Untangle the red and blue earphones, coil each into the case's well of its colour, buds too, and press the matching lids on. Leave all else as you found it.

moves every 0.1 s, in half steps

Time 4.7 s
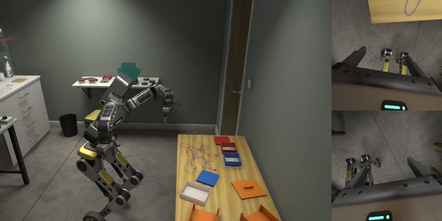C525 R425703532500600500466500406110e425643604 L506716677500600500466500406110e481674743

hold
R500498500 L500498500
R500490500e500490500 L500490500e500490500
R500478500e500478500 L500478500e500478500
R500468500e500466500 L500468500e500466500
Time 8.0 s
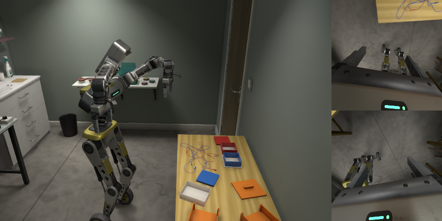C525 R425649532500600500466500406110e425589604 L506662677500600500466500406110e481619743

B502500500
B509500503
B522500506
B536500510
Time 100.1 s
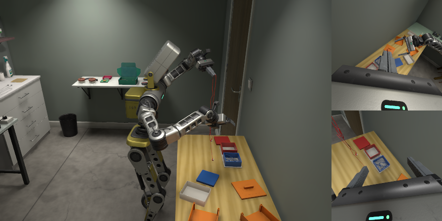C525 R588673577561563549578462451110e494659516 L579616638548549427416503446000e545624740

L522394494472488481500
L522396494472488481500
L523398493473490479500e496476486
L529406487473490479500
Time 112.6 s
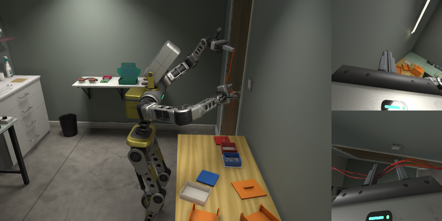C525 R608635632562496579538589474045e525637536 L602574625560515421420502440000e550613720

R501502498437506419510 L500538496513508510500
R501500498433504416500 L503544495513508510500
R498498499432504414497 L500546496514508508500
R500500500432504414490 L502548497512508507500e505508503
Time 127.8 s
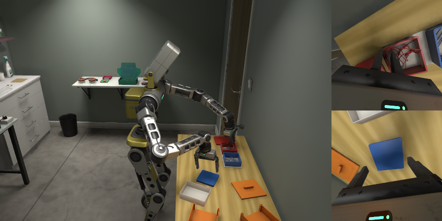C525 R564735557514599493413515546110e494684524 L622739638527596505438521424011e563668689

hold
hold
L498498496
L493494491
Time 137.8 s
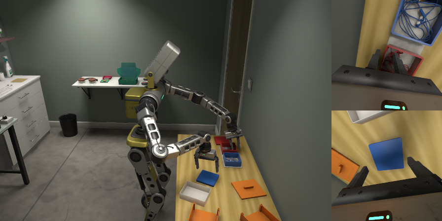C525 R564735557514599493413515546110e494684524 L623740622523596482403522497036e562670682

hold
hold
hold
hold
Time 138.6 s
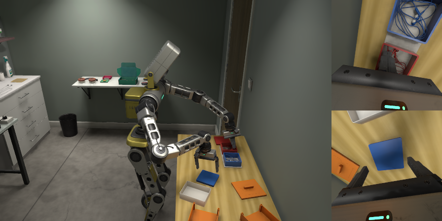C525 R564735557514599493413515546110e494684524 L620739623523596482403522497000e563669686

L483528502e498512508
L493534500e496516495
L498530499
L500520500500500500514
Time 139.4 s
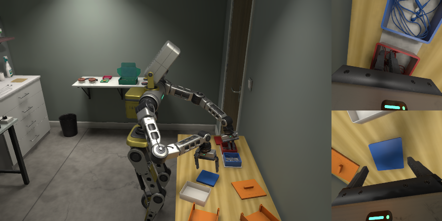C525 R564735557514599493413515546110e494684524 L618746623523596482403522496014e562673686

L500496500
L500488500
L500470500
L500456500
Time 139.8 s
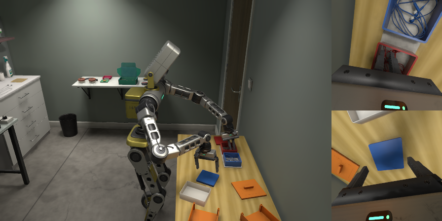C525 R564735557514599493413515546110e494684524 L618743623523596482403522497014e562671687

L500444500
L500440500
L500442500
L498452499
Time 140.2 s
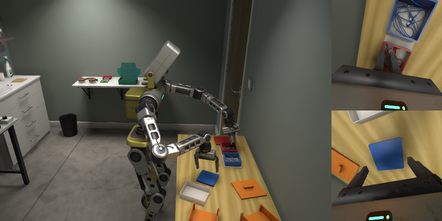C525 R564735557514599493413515546110e494684524 L618729623523596482403522496014e564665690

L500466500
L502480501
L500490500
Le500492500
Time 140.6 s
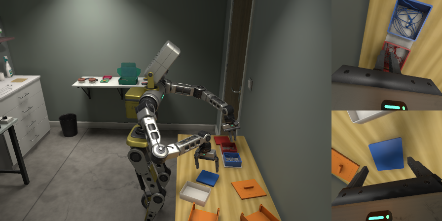C525 R564735557514599493413515546110e494684524 L618726623522596482403522496014e565663691

L500500500
hold
hold
hold
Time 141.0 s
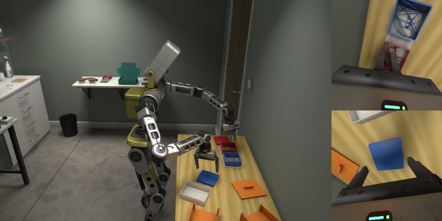C525 R564735557514599493413515546110e494684524 L618726623523596482403522496014e564662691

L499502506500500500540
L496504514502500501540
L492506530504500500540
L488510544506500501540
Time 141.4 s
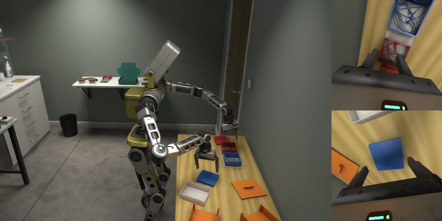C525 R564735557514599493413515546110e494684524 L616727627522596484403522497054e565662694

L485512561508500502540
L480516574510500506540
L476518584512500507523e495492564
L476520588513498505500
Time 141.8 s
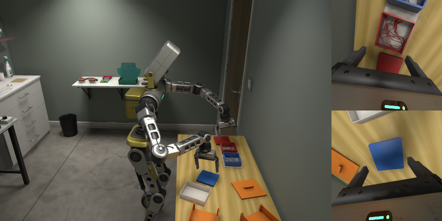C525 R564735557514599493413515546110e494684524 L613730641519598490402519499110e564661706

L477520586511498504500
L479518578510500503500
L483518564509500505500
L488514548507500504500
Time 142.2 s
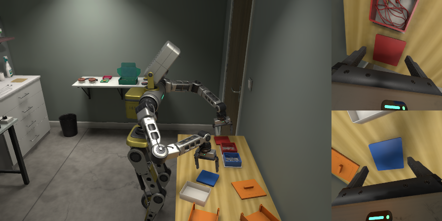C525 R564735557514599493413515546110e494685524 L608734658517599498401517499110e562661718

L491510532
L495506520502500501500
L498504511
hold
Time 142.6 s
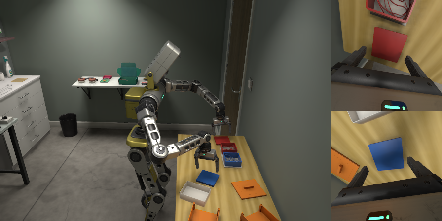C525 R564735557514599493413515546110e494685524 L607735663516599500401516499110e561662722

hold
hold
R500514500 L501512498502500501500
R501528498501500503500 L503528499501500503500
R501544498501500505500 L503544499500500504500
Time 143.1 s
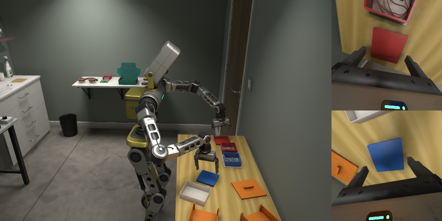C525 R564738557513599493413515546110e494686524 L607738663515599500401515499110e561663721

R503550499501500505500 L503550499499500506500e502520480
R503544499502500504500 L503544499500500507500
R504532498502500504500 L504530500500500504500
R506518497504500505500 L504518500500500504500
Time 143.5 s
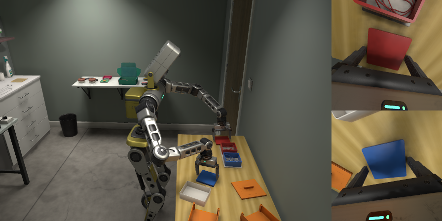C525 R565747556509599495412511547110e495688527 L608747663510599500401510499110e561668717

R508508498503500506500 L509508501500500504500
R506502497503500506500 L507504500500500507500
R504504498503500506500 L504504500499500509500
R504504498503500506500 L503504499500500507500
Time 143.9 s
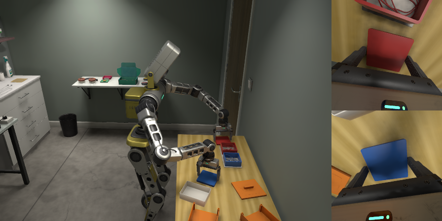C525 R566749556504600498412505547110e498689528 L609749663505600500400505499110e561669714

R503504499503500506500 L504504500500500507500
R503504499502500504500 L504504500
R501506498502500504500 L502506501500500504500
R501506498 L502506501
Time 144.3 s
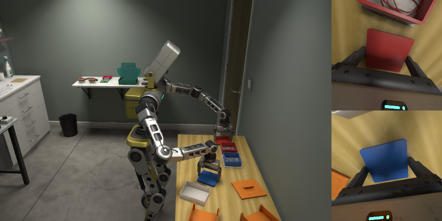C525 R566750555501600500412501547110e499689529 L610750663501600500400501500110e562670711

R503506499 L503506499
R500504500 L501504498
R500502500
hold
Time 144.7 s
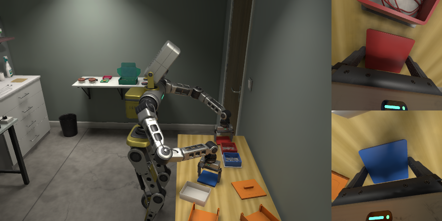C525 R567751555500600500412500547110e500690529 L610751663500600500400500500110e562671710

hold
R500500500500500500480 L499500502500500500480
hold
L500500500
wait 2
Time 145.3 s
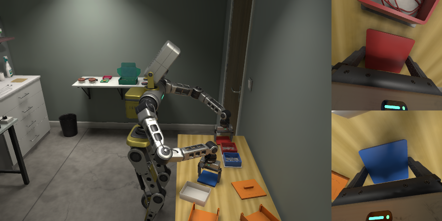C525 R567751555500600500412500547109e500690529 L610751663500600500400500499108e562671711

hold
R500494500 L500494500
R502484501 L499484497
R502468501 L500468496
R501456503 L501456491
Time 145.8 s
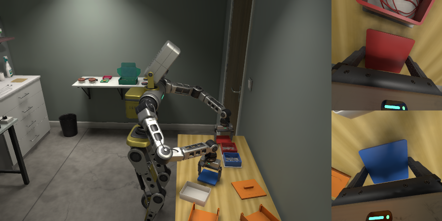C525 R567747555500600500412500547109e500688529 L610747663500600500400500500108e562669711

R504446505500498500500 L503444483
R508444507500494500500 L503442472
R513450510500488500500 L503450455500502500500
R517462515499484502500 L505462440500504500500e512476452
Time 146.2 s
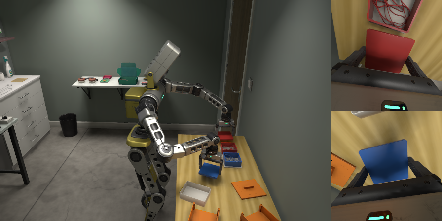C525 R568736557501600500410501543109e502685528 L611736657500600500400500500108e563664709

R521476519500476500500 L505476424500506500500e511486430
R524488523500470500500 L507488414500506500500
R525494524500470500500 L506502415500504500500
R525496524500470500500 L504510426500504500500
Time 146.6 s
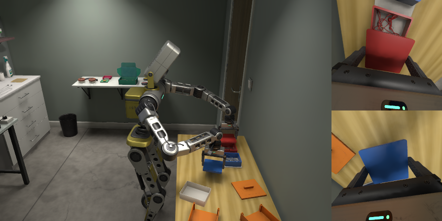C525 R573732562500600500403500524109e509684531 L612733639500600500400500504108e564663691

R523496520500474500500 L504514442
R516498516500480500500 L504514458
R512498512500486500500 L503514476501502498500
R508498507500490500500 L502512489
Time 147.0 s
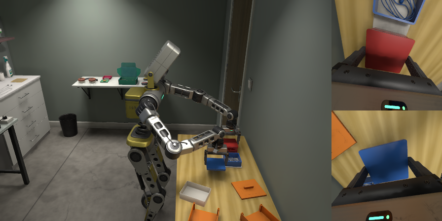C525 R577732565500600500400500509109e513684534 L612735630500600500400500505108e562666679

hold
hold
hold
L500504500
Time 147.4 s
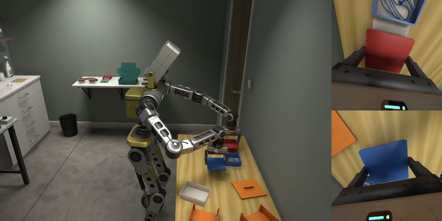C525 R578732566500600500400500506109e513684534 L612737629500600501400500506108e561666678

L500510500
L501514498
L501516498
L500516500
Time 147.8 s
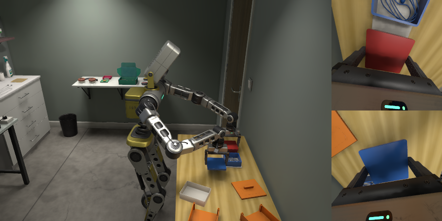C525 R578732566500600500400500506109e513684534 L613739629500600501400500506108e561668676

L500512500
L500508500
L500506500
L500504500
